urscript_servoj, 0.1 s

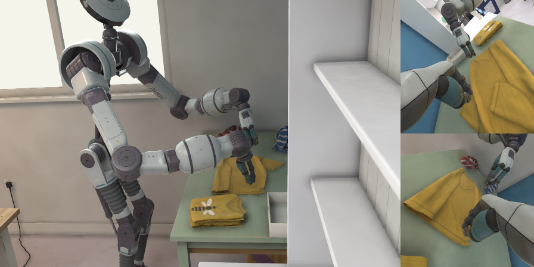R joints 48 33 -41 84 76 -70 -75, 705 -139 841, 24 2 -97, -10 100 0, 0, tips 20 51 152, 30 64 155, 6 63 154. L joints 35 30 -24 103 56 -71 -43, 676 142 904, 24 2 -97, -36 93 -7, 0, tips 19 -52 152, 31 -65 155, 5 -64 154. Torso joints 550. Base. Camera 970 -1756 1685, -27 90 -35, 96 26 -7
servoj([0.8301, 0.5773, -0.7127, 1.4735, 1.3324, -1.2195, -1.3034]) # right
rq_move(255) # right
set_thumb([0.020, 0.051, 0.152]) # right
set_index([0.030, 0.064, 0.155]) # right
set_middle([0.006, 0.063, 0.154]) # right
servoj([0.6099, 0.5321, -0.4266, 1.7920, 0.9753, -1.2309, -0.7582]) # left
rq_move(255) # left
set_thumb([0.019, -0.052, 0.152]) # left
set_index([0.031, -0.065, 0.155]) # left
set_middle([0.005, -0.064, 0.154]) # left
set_torso([0.550])
set_base([0.000, 0.000, 0.0000])

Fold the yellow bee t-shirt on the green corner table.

servoj([0.8324, 0.5756, -0.7133, 1.4688, 1.3343, -1.2228, -1.3032]) # right
set_thumb([0.021, 0.052, 0.152]) # right
set_index([0.030, 0.065, 0.155]) # right
set_middle([0.006, 0.064, 0.154]) # right
servoj([0.6130, 0.5289, -0.4270, 1.7861, 0.9706, -1.2322, -0.7505]) # left
set_thumb([0.020, -0.051, 0.152]) # left
set_index([0.031, -0.066, 0.155]) # left
set_middle([0.005, -0.065, 0.154]) # left
set_base([0.000, 0.000, -0.0002])
